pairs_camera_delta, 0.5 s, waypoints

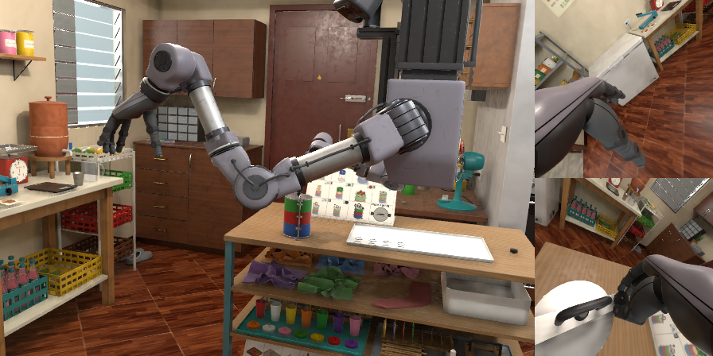R 126 39 2013, -3 98 18, -70 -15 69, 24, tips 15 27 124, 22 66 126, 5 66 126, -12 43 56, -28 40 51. L -298 -64 1096, -4 98 18, 93 10 -36, 96, tips 15 12 123, 26 -105 124, 5 -106 125, -16 -106 122, -40 -102 103. Base. Camera 1357, 4 -98 -18

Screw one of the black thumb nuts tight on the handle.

R: position x=+0 y=-1 z=-1 rotation rx=+2.2 ry=-61.3 rz=-11.0 grip=+7 thumb thumb_x=+0 thumb_y=-3 thumb_z=+0 index index_x=+0 index_y=+3 index_z=+0 middle middle_x=+0 middle_y=+4 middle_z=+0 ring ring_x=+0 ring_y=-2 ring_z=+9 little little_x=+1 little_y=-2 little_z=+8 | L: position x=+0 y=+0 z=+0 | base forward=+0 left=+0 turn_left=+0.0
